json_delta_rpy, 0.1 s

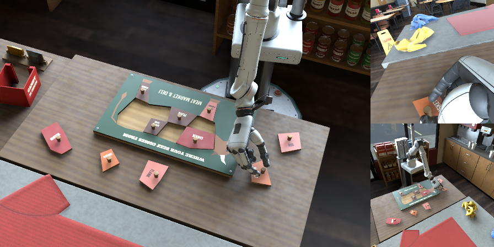R 725 51 38, 39 61 -69, 84 -54 -1, 16, tips 21 42 177, 21 95 178, 9 62 105, -14 57 94, -30 55 85. Base. Camera 1728 -86 1487, -62 -9 -78, -15 99 1

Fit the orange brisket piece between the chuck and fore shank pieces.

{"arm": {"grip": 0.07}}
